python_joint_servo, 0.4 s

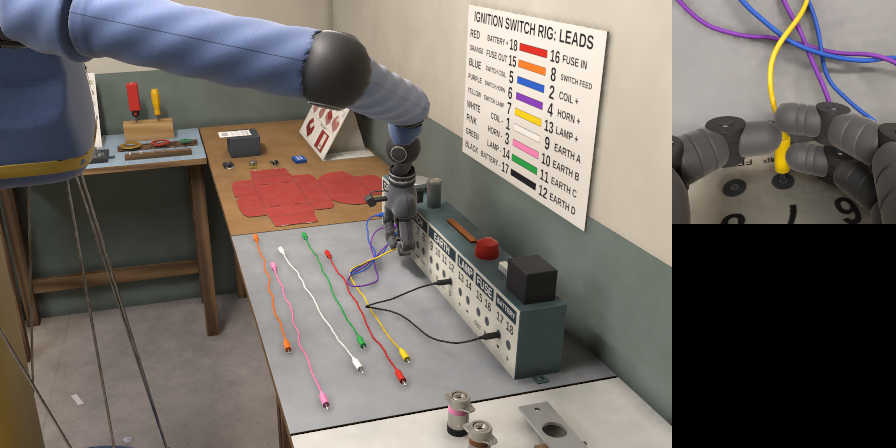R joints 79 32 -103 86 -61 -4 59, 823 -116 53, 5 18 -98, 9 98 18, 0, tips 0 -13 159, 15 3 160, -15 12 161. Torso joints 845. Base. Camera 274 -1563 737, 24 89 -37, 96 -27 -2
arm.servo_j([1.388, 0.550, -1.798, 1.508, -1.064, -0.077, 1.031])
arm.gripper.move(0.000)
arm.move_thumb(0.000, -0.013, 0.159)
arm.move_index(0.015, 0.003, 0.160)
arm.move_middle(-0.015, 0.012, 0.161)
torso.move(0.845)
base.move(0.000, 0.000, 0.000)

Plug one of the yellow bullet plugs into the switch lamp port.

arm.servo_j([1.389, 0.532, -1.795, 1.461, -1.067, -0.059, 1.007])
arm.move_thumb(0.000, 0.003, 0.149)
arm.move_index(0.015, -0.009, 0.152)
arm.move_middle(-0.015, -0.002, 0.152)
